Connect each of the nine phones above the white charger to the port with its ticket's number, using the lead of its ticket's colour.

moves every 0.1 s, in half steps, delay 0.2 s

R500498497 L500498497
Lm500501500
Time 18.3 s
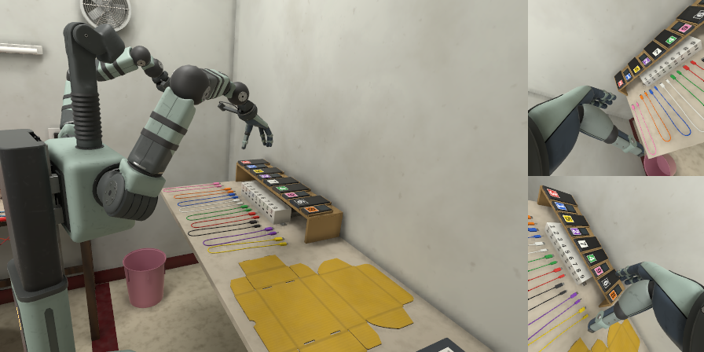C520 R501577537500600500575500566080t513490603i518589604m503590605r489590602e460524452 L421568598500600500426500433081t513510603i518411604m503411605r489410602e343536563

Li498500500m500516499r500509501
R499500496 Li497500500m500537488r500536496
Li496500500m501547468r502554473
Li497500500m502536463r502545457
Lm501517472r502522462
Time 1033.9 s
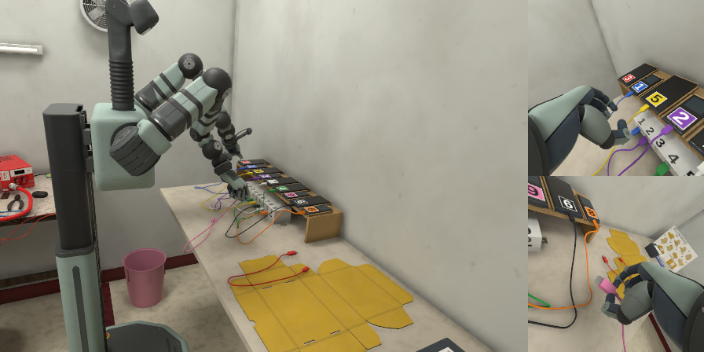C520 R490627527507599510584500446005t516526590i517550592m506538553r492536547e469527505 L485614614546587518538500407011t515477590i515444592m505463562r491466555e434519578

B500498565
B501498559
B501498553
B500498547
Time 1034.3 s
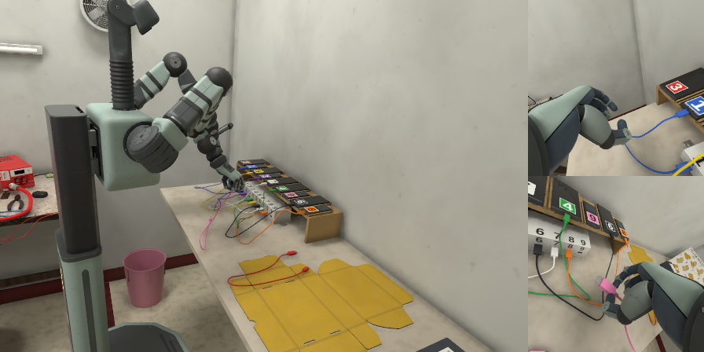C520 R482627550504599511595500468005t516526590i517550592m506538553r492536547e468527521 L457614633540587529559500419011t515477590i515444592m505463562r491466555e418519586

Rt502510496 B500498540
B500498533
B500499526
B500500518
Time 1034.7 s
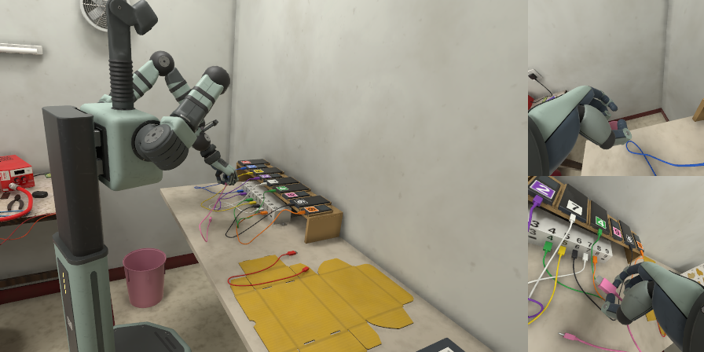C520 R475627562502599512598500482005t516526590i517550592m506538553r492536547e465527532 L437614642535587535570500429011t515477590i515444592m505463562r491466555e406519588

B500500509
hold
hold
hold
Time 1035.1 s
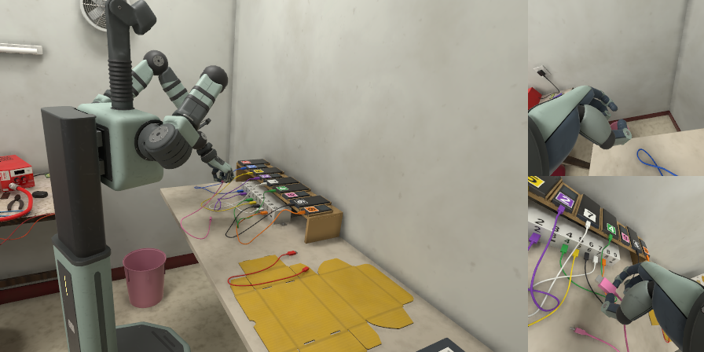C520 R472627567502599512599500488005t516526591i517550592m506538553r492536547e463527536 L429614644533587537574500433011t515477590i515444592m505463562r491466555e401519589

hold
hold
hold
hold
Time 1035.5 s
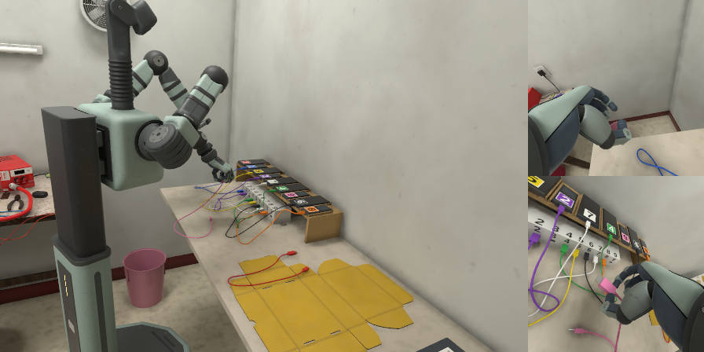C520 R472627567501599512599500488005t516526591i517550592m506538553r492536547e463527536 L430614644533587537574500433011t515477590i515444592m505463562r491466555e401519589

hold
hold
hold
hold
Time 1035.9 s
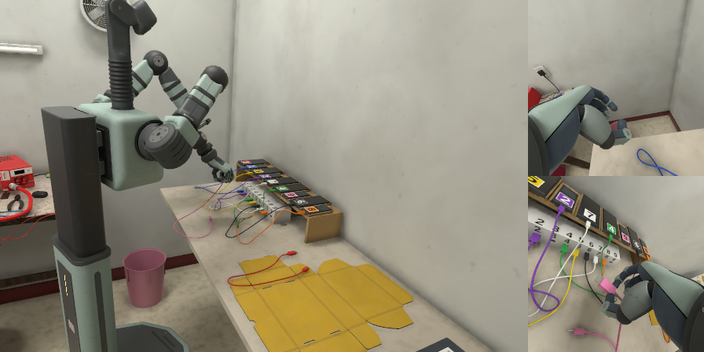C520 R472627567501599512599500488005t516526591i517550592m506538553r492536547e463527536 L429614644533587537574500433011t515477590i515444592m505463562r491466555e401519589

hold
hold
hold
hold
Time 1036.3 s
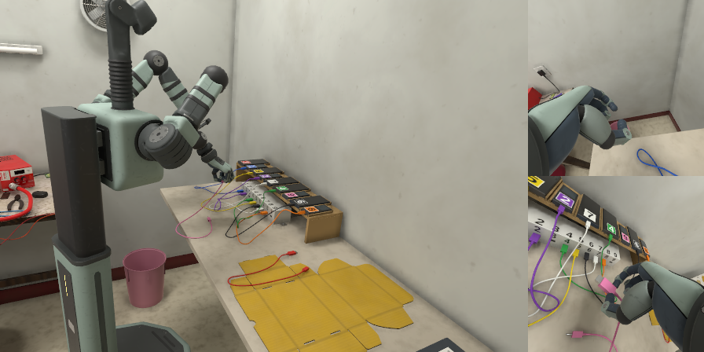C520 R472627567501599512599500488005t516526591i517550592m506538553r492536547e463527536 L429614644533587537574500433011t515477590i515444592m505463562r491466555e401519589

R511506490500504500500
R522514481500510500500
R530518476499520502500
R531518475499530502500
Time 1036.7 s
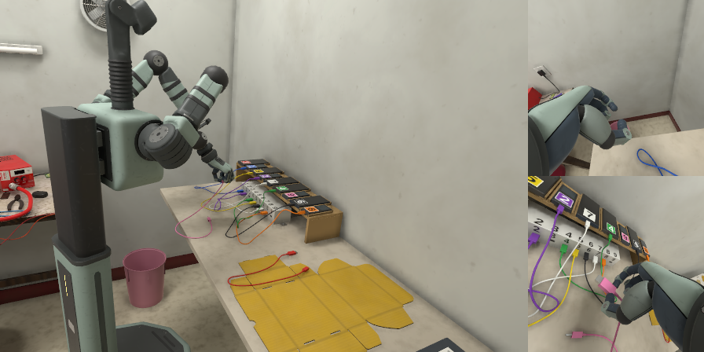C520 R473628566502599512599500487005t516526591i517550592m506538553r492536547e464527536 L429614644533587537574500433011t515477590i515444592m505463562r491466555e401519589

R532518473500536500500
R531518475500536500500
R532520476499536502500e517518504
R531520477499536502500e509514504
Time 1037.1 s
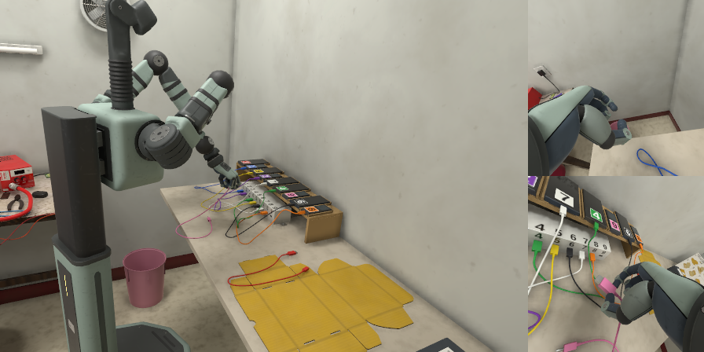C520 R480632561503599511594501466005t516526591i517550592m506538553r492536547e469530537 L430614644533587537574500433011t515477590i515444592m505463562r491466555e401519589

R531522477499536502500e514518504
R530524479499536502500
R531524482499536502500
R530528486499534502500
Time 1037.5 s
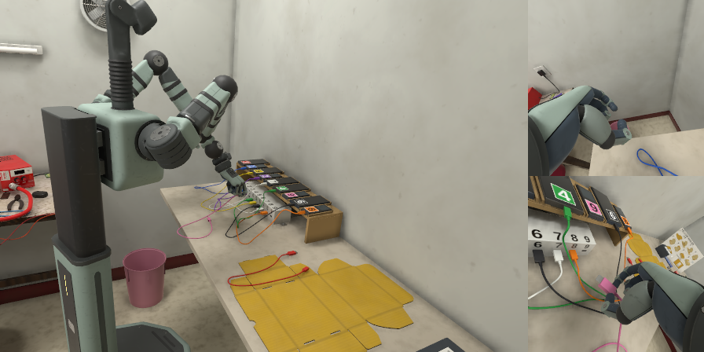C520 R487637557505599509581502442005t516526591i517550592m506538553r492536547e472534537 L429614644533587537574500433011t515477590i515444592m505463562r491466555e401519589

R528530490499534502500
R529532492500536500500
R525534497502536501500
R525536502502532501500
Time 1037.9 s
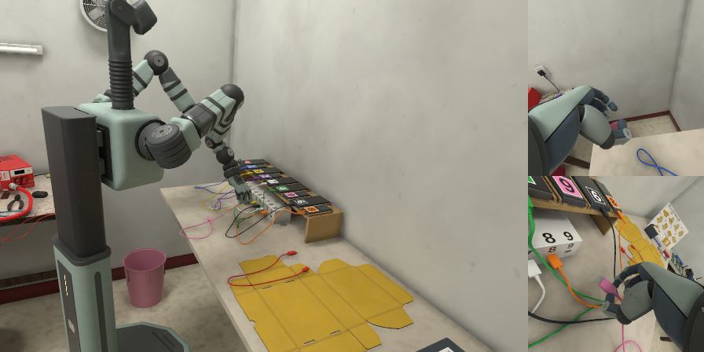C520 R494643554505600507563502422005t516526591i517550592m506538553r492536547e478541538 L430614644533587537574500433011t515477590i515444592m505463562r491466555e402519589

R534544510500522500500
R542552516500510500500
R544542517t503510496
R541528517
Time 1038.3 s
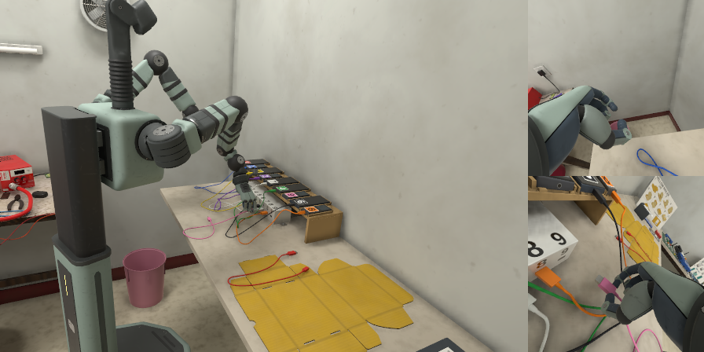C520 R501652555506600506543503410005t516526591i517550592m506538553r492536547e481551540 L430614644533587537574500433011t515477590i515444592m505463562r491466555e401519589

R535516513
R523508508
R509502504
hold
